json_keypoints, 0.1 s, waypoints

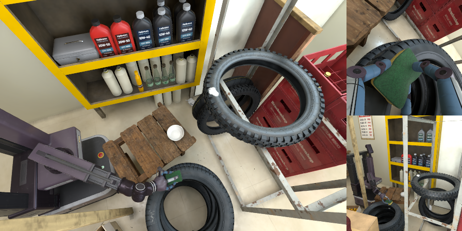R 682 -330 469, 79 10 -61, 28 -94 20, 46, tips 0 -36 147, 22 12 147, -25 20 148. Camera 650 -465 1553, 14 44 -89, 94 -34 -2
{"arm": {"points": [587.1, -342.7, 541.6, 672.5, -299.5, 462.1, 690.8, -361.2, 475.3], "thumb": [0.0, -35.7, 147.1], "index": [21.7, 12.5, 146.5], "middle": [-24.7, 20.0, 147.6]}}

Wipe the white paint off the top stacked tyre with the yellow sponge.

{"arm": {"points": [604.3, -302.5, 543.0, 694.6, -288.0, 461.4, 705.8, -332.4, 481.0], "thumb": [0.0, -32.8, 146.3], "index": [21.6, 12.5, 146.6], "middle": [-21.5, 12.0, 146.3]}}
